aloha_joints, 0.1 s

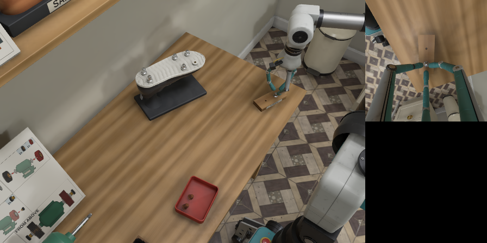R joints 93 92 -94 118 -93 85 -105, 365 -405 52, 0 0 -100, 67 -75 0, 17, tips 0 -16 198, 12 7 198, -12 7 198. Torso joints 296. Base. Camera 113 537 1071, 35 -47 -81, -78 -63 3
[1.621, 1.605, -1.645, 2.064, -1.623, 1.483, -1.836, 0.10, 0.000, -0.016, 0.198, 0.012, 0.007, 0.198, -0.012, 0.007, 0.198, 0.296, 0.000, 0.000, 0.000]

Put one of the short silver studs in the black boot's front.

[1.609, 1.600, -1.654, 2.062, -1.633, 1.463, -1.833, 0.14, 0.000, -0.019, 0.200, 0.016, 0.010, 0.200, -0.016, 0.010, 0.200, 0.296, 0.000, 0.000, 0.000]
